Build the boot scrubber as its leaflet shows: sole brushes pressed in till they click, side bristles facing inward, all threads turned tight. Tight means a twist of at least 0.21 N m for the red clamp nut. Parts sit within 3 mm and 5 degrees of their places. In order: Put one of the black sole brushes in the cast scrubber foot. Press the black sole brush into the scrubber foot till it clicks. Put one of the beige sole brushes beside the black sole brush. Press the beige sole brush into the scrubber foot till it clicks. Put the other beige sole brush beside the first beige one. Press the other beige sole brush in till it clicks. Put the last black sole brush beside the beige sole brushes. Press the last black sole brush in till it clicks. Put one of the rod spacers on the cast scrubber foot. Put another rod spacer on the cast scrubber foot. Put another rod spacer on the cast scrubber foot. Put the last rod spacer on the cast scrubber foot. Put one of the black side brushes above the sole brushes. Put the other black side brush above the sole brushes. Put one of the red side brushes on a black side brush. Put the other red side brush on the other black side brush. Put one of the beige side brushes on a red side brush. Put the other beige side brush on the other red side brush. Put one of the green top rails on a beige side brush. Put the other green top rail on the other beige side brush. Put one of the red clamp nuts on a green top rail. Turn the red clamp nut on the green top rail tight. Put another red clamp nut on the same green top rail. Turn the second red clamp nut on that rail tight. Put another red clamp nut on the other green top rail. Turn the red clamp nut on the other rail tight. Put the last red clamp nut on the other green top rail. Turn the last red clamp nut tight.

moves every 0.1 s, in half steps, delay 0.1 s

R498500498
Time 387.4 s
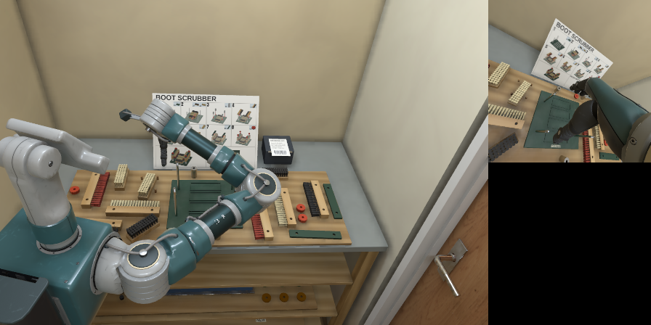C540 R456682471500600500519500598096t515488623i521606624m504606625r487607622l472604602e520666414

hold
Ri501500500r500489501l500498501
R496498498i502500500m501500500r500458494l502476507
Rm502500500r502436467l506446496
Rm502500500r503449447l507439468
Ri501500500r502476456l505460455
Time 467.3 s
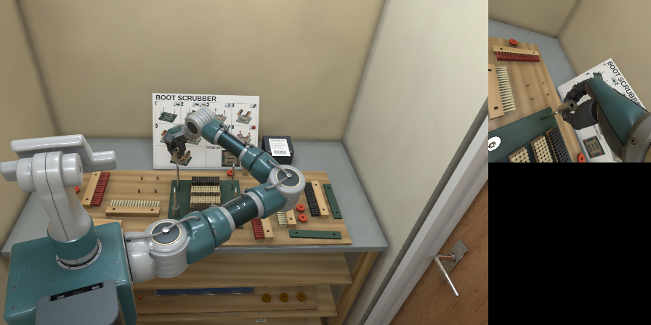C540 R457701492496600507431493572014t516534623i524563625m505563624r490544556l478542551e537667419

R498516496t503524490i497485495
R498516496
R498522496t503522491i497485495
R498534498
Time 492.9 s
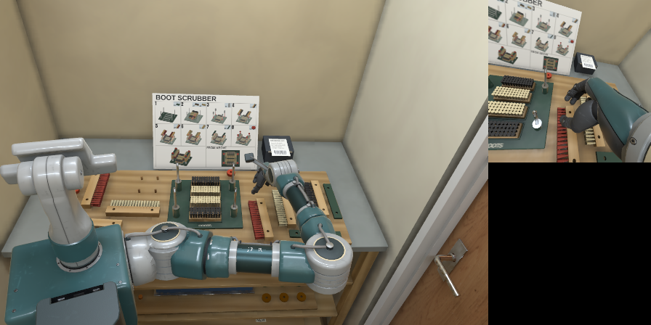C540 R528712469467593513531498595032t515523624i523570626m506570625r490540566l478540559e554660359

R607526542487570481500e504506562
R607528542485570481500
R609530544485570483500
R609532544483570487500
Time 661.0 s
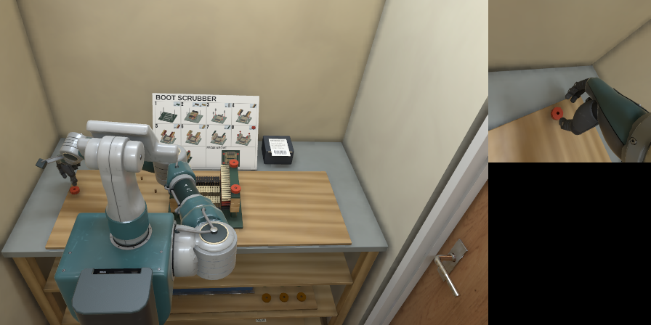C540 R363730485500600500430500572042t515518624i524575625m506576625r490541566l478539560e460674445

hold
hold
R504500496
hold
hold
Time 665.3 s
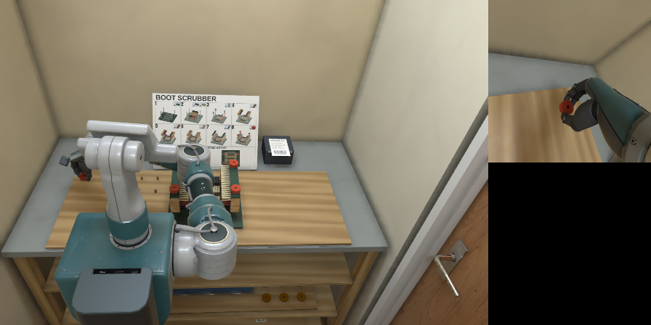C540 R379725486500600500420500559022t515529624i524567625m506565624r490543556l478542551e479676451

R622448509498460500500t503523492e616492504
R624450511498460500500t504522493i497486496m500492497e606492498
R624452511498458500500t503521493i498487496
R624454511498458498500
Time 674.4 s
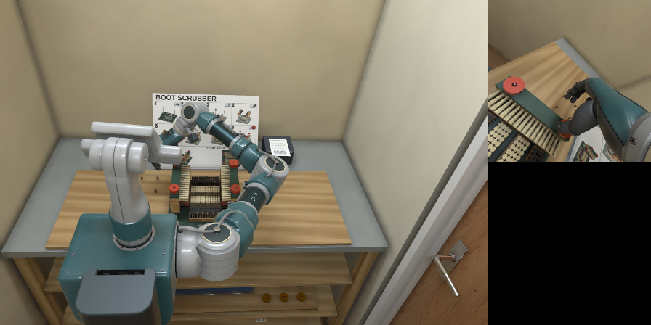C540 R447710488500600500403500476049t525510625i524574625m506574626r490540566l478539560e529678445

R511502543t489506500
R536502529t490500500
R546502505t491495501
R545500483t495492501
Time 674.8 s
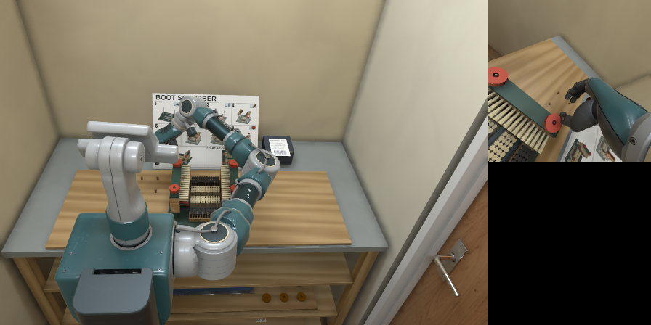C540 R447710495499600500403499476030t517530623i524574625m506574626r490540566l478539560e525677447

R529500464t500489502
R505500452t503491501
R479500454t506495501
R456500465t508500501
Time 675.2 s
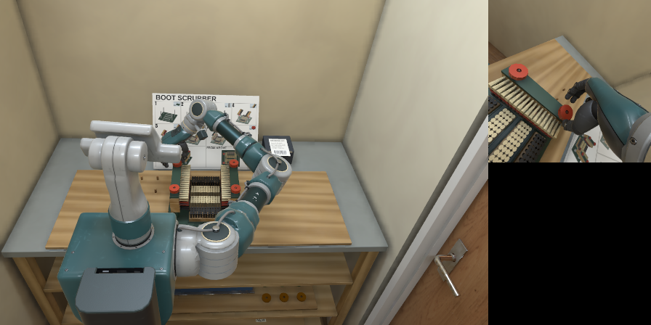C540 R454710491499600501403500476043t508516624i524574625m506574626r490540566l478539560e533678444

R447500486t507505500
R447500510t504510500
R462500531t498514499
R485500547t493512499e463492515
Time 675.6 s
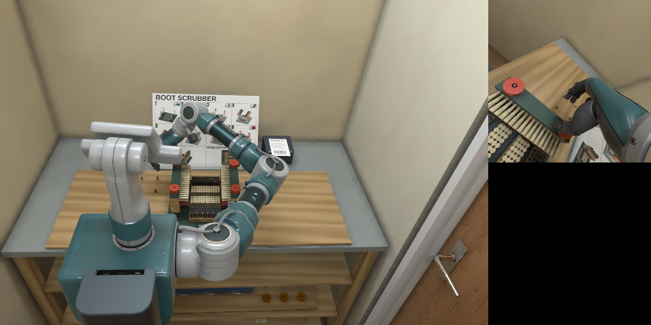C540 R446710488500600500403500476048t524512625i524574625m506574626r490540566l478539560e529678445

R514502549t491505500e481488509
R541500537t495500500
R543498519t497497501
R524496506t499496500
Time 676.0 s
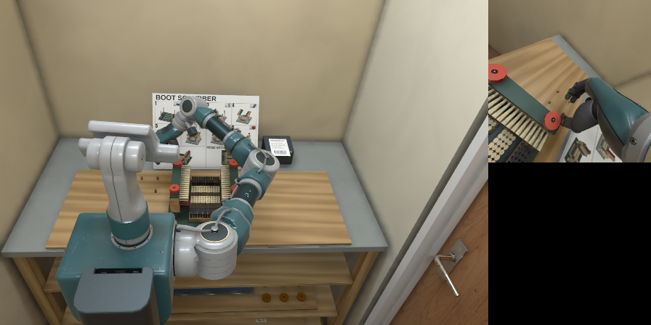C540 R448711497500600500403500476035t516524624i524574625m506574626r490540566l478539560e524677447

hold
Rt501498500
hold
R502500496t500501500i500498500m500498500
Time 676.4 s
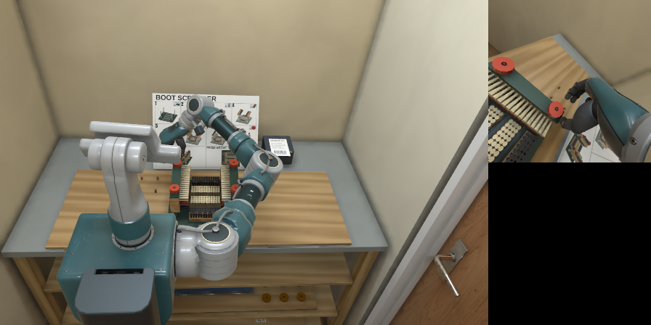C540 R451711498499600500403499476039t515520624i524574625m506574626r490540566l478539560e526677447

R520500479t500506499i500497499m500497499r500500499l500500499
R535500462t500502500i500498500m500497500r500501500l501500500
R530500468t500506500i500493500m500493500
R511500483t501499500i500492500m500492500
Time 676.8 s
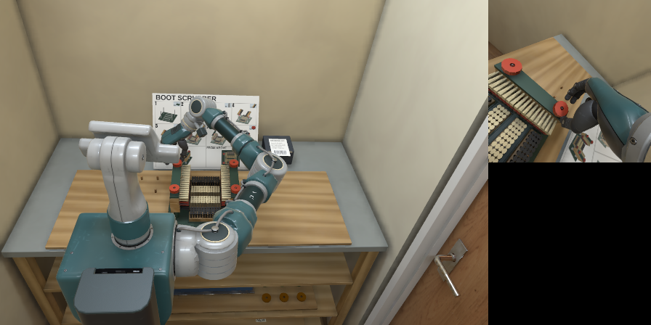C540 R455711495499600501403500476034t514523624i524572625m506572625r490540566l478539559e531678445

Rt502515497i499493499m500493498r500500498l500500499
Rt503530490i498488496m499487494r500500497l500500497
Rt505543479i497482492m499481490
R498498498500504500500t505541480i498481493r500500497l501500497
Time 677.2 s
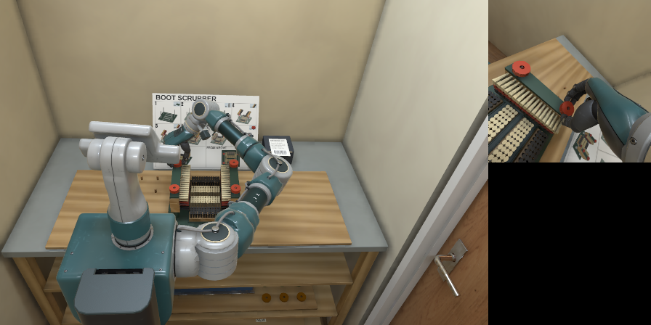C540 R456711493500600500403500476025t515526624i524566625m506566625r490541565l479539559e533678443

R496498498500530500500t505541480i497478492m500478490r500500497
R496496498500562500500l501501498
R498498498500580500500r500500497l500501498e552490472
R498498498500582500500t505542479i497479492l500500498
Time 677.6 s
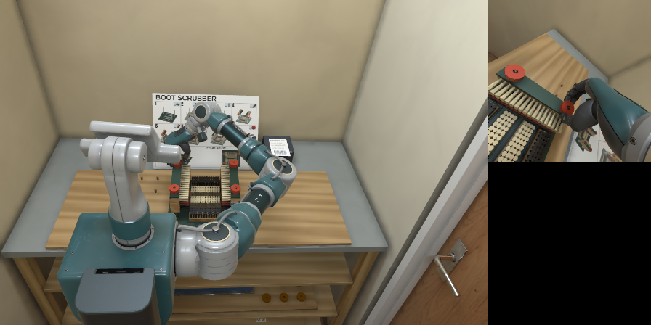C540 R456711493500600500400500496022t516529624i524565625m509566625r490540561l479539555e537678441

R498498498502582500500r500501497l500500498
R498498498502582500500
R498498498500582500500
R498498498500576502500i497480493r500501498l500501499
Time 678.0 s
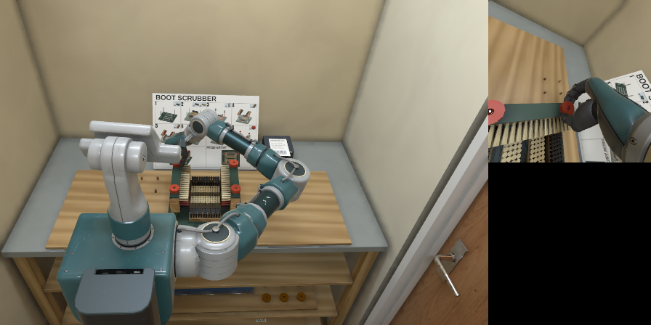C540 R456711493500600500414500551022t514529624i524565625m510567625r490541558l479540553e545675437

R498498500500550502500
R498498500500522500500t509541480i497482493m495478490l500501499
Rt510539482i496484494m495478490r499501499l500501499
Rt511537483i496485495m496480491
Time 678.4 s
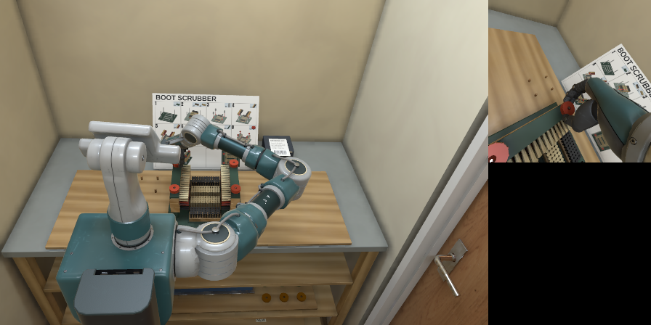C540 R456711492499600500437500578022t511529624i525564625m509567625r490542557l478541552e545674437

Rt511535484m500483492
R500498500500518500500t510535485i497485495m500484493e498494502
R498498500500548500500t509534485i497485494m501485493
R498498498500574500500i497484494
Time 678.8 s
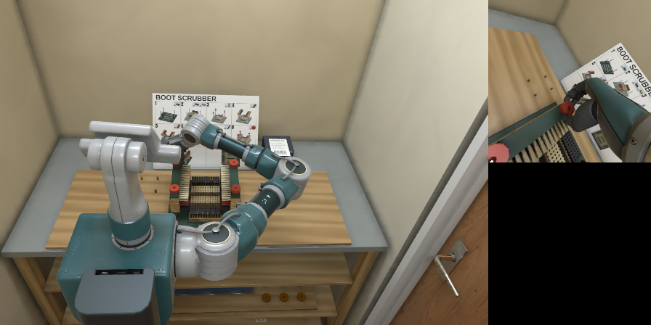C540 R456711493500600500440500580021t513529624i524565625m505565625r490543556l478542551e545673437

R498498498500584500500e462490525
R498498498500584498500
R496498498500584498500t512536484i497483494m499484493
R496498498500568498500
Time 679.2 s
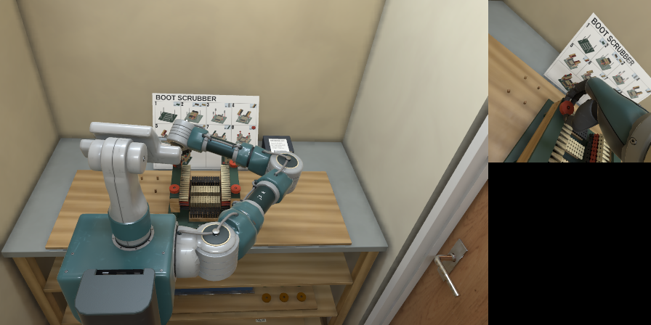C540 R456711493499600500489500599020t510529623i524565625m506565624r489543556l478542551e538671441

R496498498500538498500t516536483
R498498498
Rt519535484
hold
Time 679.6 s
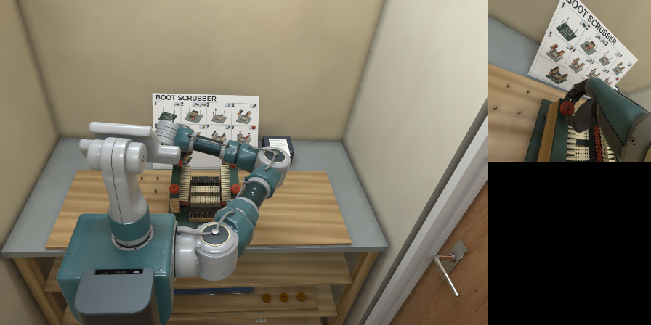C540 R456711493500600500519500598019t507530623i524564625m506565624r489543556l478542551e531671445

Rt515527490i497488496m500488495
Rt505510498i499496499m500496499
Rt499500500i500501500m500501500
Rt500499500i500501500
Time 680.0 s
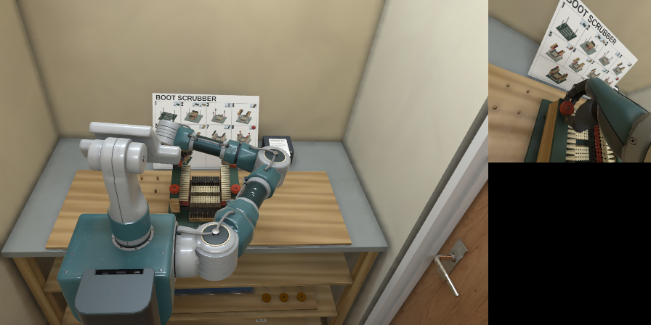C540 R456711493500600500519500598020t508529623i524564625m506565625r489543556l478542551e531671445

Rt500499500i500502500m500502500
Rt501498500i500502500m500502500
Rt502494500i500506500m500506500r500499501l500499501
Rt506490500i499508500m500508500r500499504
Rt506493500m500505500l501498505
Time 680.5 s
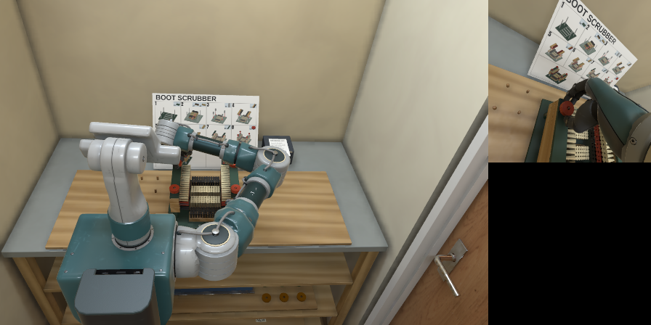C540 R456711493500600500520500598028t507525623i525568625m506569625r490542556l478541551e531671445

Rt505497501i499503500r500499507l501499503
R498498498500492500500t503500501l501498504
R498500498500456500500r500499505l501500504
R500500498500416500500r500500502e563504466
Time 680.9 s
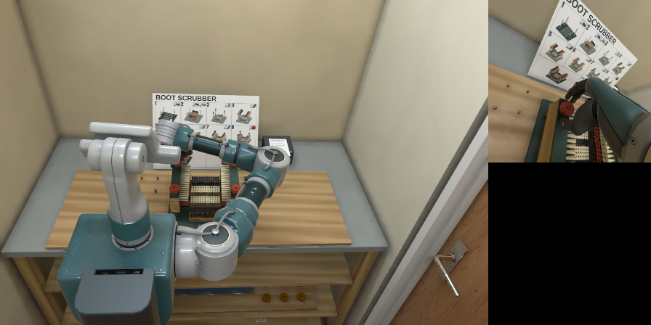C540 R456711493500600500518500598041t514519624i524574625m506574625r490541563l478539555e531671445

R502500496500394502500r500500502l500500503
R500498496500390502500
R498500498500394502500l500500501e542496473
R496498500502400502500
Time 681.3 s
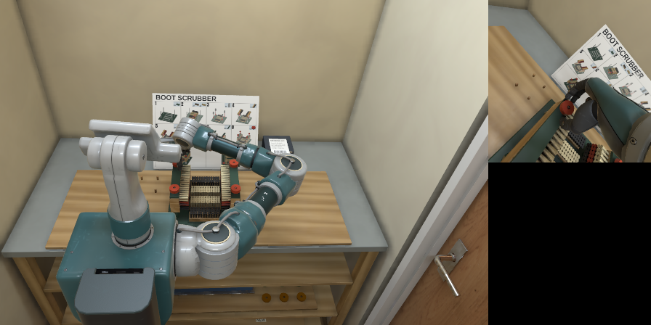C540 R457711492500600499455501589040t514519624i524574625m506574625r490540566l479539559e543672438

R498496500502404502500
R498498500500404502500
R498498500500416502500
R496498498500450502500
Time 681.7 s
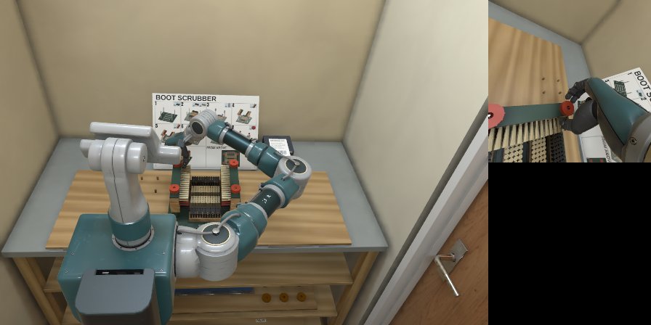C540 R457711493500600500409500541040t514519624i524574625m506574625r490540566l479539560e544673437

hold
hold
hold
Rt501502500m501499500
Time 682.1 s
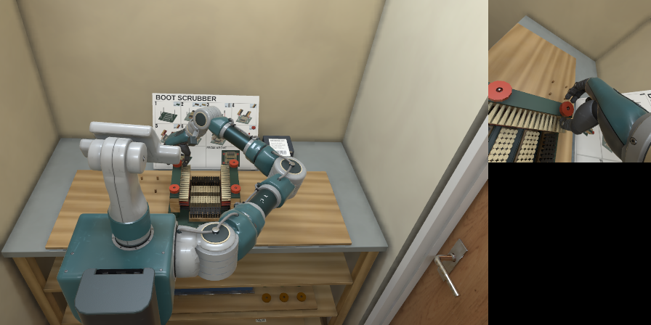C540 R456710493499600500402499520040t514519624i524574625m506574625r490540566l479539560e542675439

R498500498t501505499i500499500r500500499
R498500496t502520496i499492499m500492498r500500497l500500498
Rt500504500i500496500m500496500r501500500l501500500
Rt500497501i500493501m500492501r500500501
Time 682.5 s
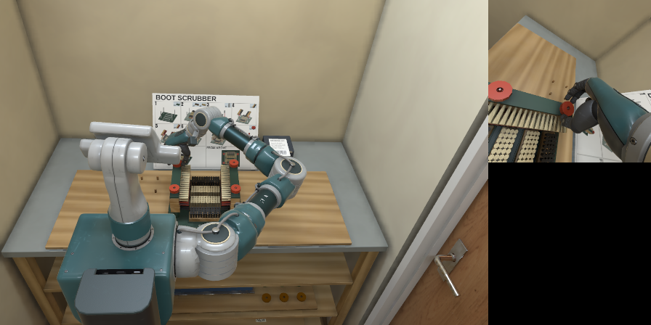C540 R457711493499600500402499520028t516527623i523570625m506570624r490540565l478539559e542675439

Rt500500501i500498501m500499501r500500501l500500501
Rt502520494i499492498m499492497r500500498l500500499
R498500498t504537484i498485494m499486492r500500497l500500497
Rt505542479i498482493m499482491r500500497
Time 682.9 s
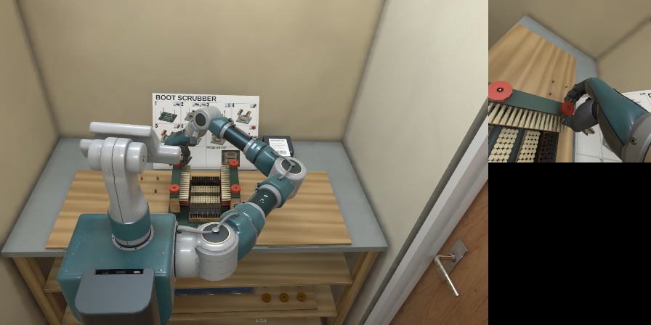C540 R456711493499600500402499520023t516528624i523566625m506566624r490540565l479539559e542675439

R496498498502506500500t504539481r500500497l501501497
R494498498502530500500t504540480i498480493m499479491r500500497
R494498500500560500500r500500497l501501498e521478487
R496498500500576500500t506541479m500479491r500500497l500500498
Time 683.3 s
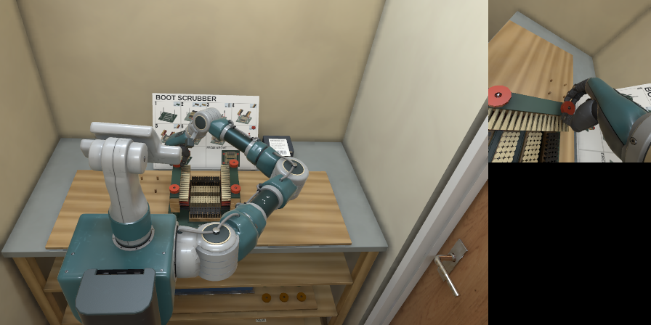C540 R456711492499600500405499532021t513529623i524564624m505567624r490540561l479540555e543675438

R498498502502582500500
R498498504502582500500t513541479i497484494m501478490r500501497l500500498
R498498504502578500500
R500496504502552500500t519538482i496487495l500501498
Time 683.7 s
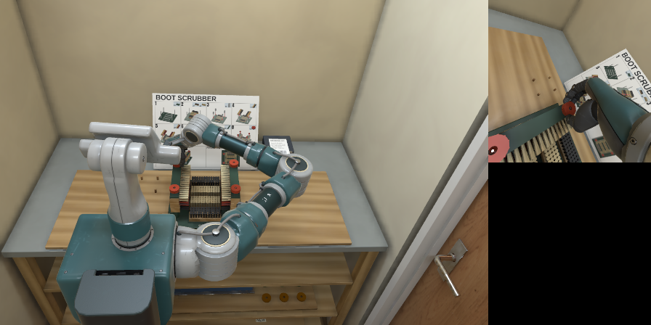C540 R456711492499600500431500572018t504531622i525561624m506568625r490540559l479540553e546670436

Rt521536483i496490495m499479490r499501499
R502496504t524535484i496492496m498480491
R502496504500504498500t525533486i496493497m498481492r500501499l500501499
Rt525532486r500501499
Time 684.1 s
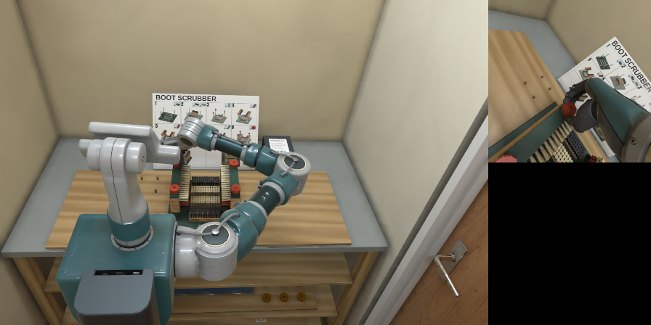C540 R455711492499600500447499585018t504530622i525560623m506568625r490542557l478541551e544670437

Rt523534485i496490497
Rt511519495i498495498m500490497
Rt497501499i500499499m500499500r500499501
Rt496500499i500500499m500501500l500499501
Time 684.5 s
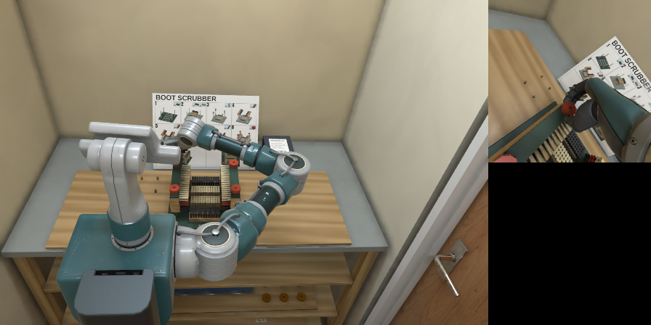C540 R455711492499600500448500585021t509529623i525562624m505568625r490542556l478542551e544669438

Rt497500499i500501500m500502500
Rt499500499i500502500m500502500
Rt500499500i500502500m500503500
Rt504491501i500509501m500508500r500500502l501499502
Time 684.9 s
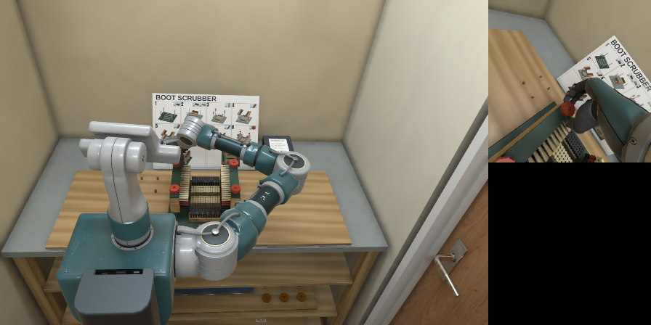C540 R456711493500600500449500586026t506526623i525565624m505570625r490541557l478541552e544669438

Rt507491501i500512501m501506500l501499504
Rt507494501i499510501m501503500r500499506l501499503
Ri499503500m501498500r500499504l501498503
R498486496t503501500i499499500m500498500l500499504
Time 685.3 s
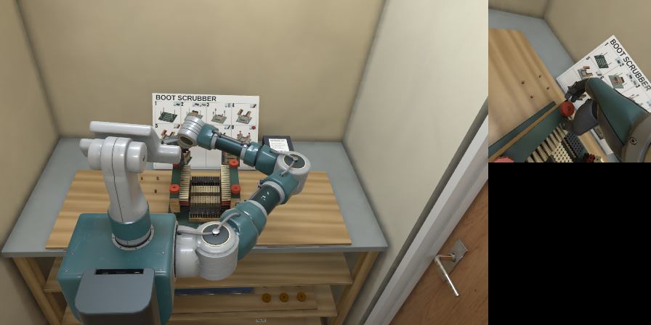C540 R456711493500600500449500586043t512518624i525576625m506576625r490541561l479540555e544669438

R498460496t502501500r500500502
R499432486t501494500i499506500m500506500r500500502l500501503
R500412470t501491500i500510500m500510500r500500502e506456494
R501408460r500500502
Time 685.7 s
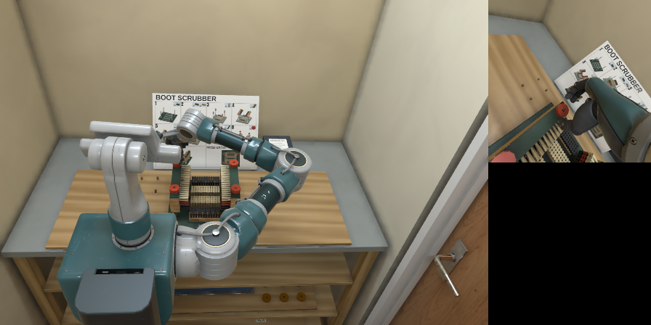C540 R456702491499600500449499586046t514516624i524578625m506577625r490540564l478539559e544666438

R501418460
R500442466
R500462474
R499480482
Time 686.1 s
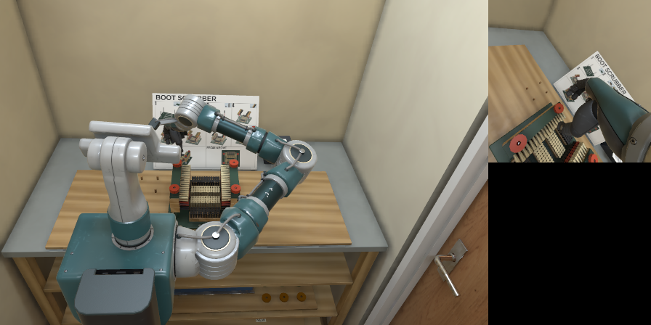C540 R457687484500600501449499586059t515510624i524584625m506584625r490540566l479539560e545658436

R497492490
hold
hold
hold
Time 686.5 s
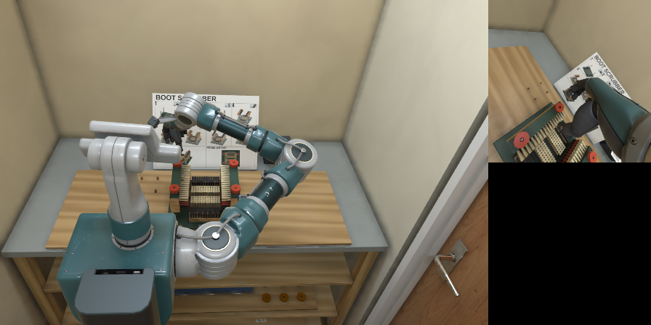C540 R457685482500600500449499586060t515510624i524584625m506584625r490540566l479539560e546657436

hold
hold
hold
hold
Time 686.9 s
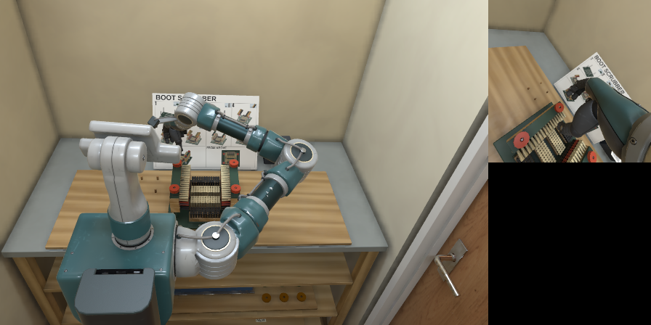C540 R457685482500600500449500586060t515510624i524584625m506584625r490540566l479539560e546657436

hold
hold
hold
hold
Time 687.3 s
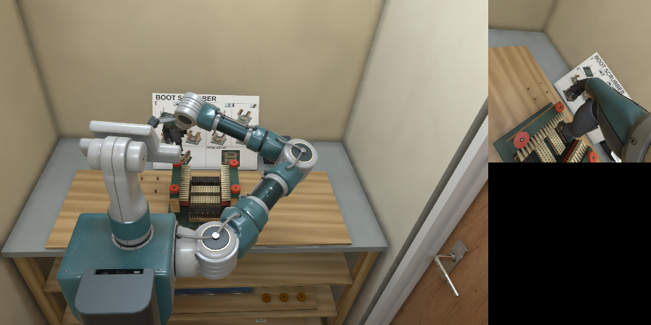C540 R457685482500600500449500586060t515510624i524584625m506584625r490540566l479539560e546657436

done
